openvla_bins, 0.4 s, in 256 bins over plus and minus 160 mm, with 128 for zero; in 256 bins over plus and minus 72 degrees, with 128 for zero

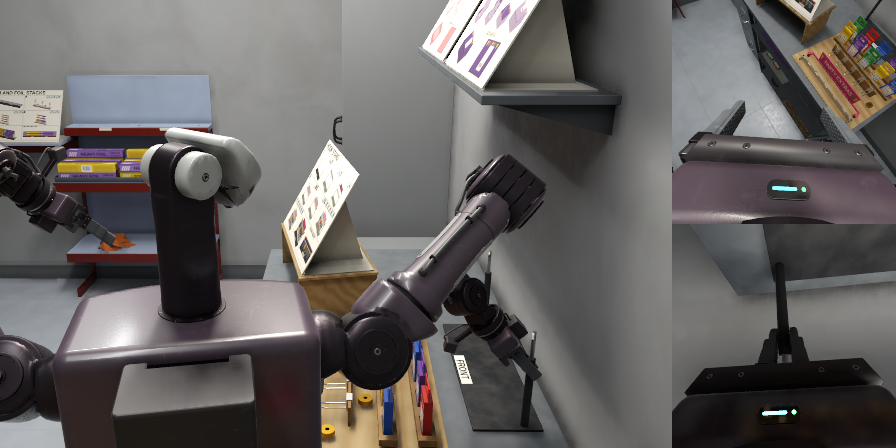R 380 282 1271, 67 70 24, 1 -34 94, 16. L -482 16 1284, 42 49 76, 80 19 -56, 110. Base. Camera 827, 0 -94 -33

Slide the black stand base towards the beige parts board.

117 129 127 128 128 128 0 129 128 128 128 128 128 255 128 128 128
